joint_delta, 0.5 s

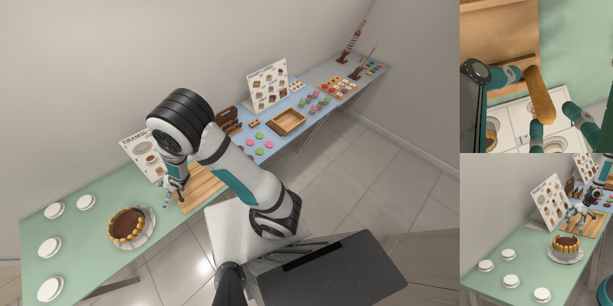R joints -47 39 127 -2 -18 0, 411 383 74, 35 39 -85, 55 65 53, 66, tips 0 -41 147, 113 -36 129, 24 33 147, -24 33 147, -112 -36 130. Torso joints 756. Base. Camera 7 167 888, 51 -17 -84, -31 -95 0

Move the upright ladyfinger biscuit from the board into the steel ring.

R499533272522979471478t500512500i500500501m491489500r505493500l499499499 B500500500
